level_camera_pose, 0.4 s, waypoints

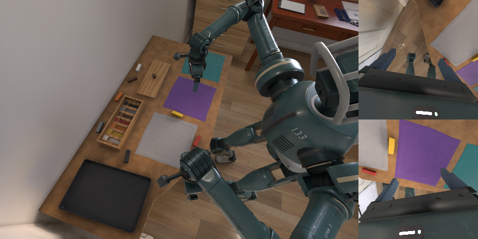R 97 637 571, 0 100 0, -13 0 99, 110. L 57 608 101, 0 100 0, -13 0 99, 110. Base. Camera 808, 4 88 48, 100 -5 0
R524659393500600500487500599110 L514652275500600500487500599110 B500500500

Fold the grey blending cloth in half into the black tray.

B557447557
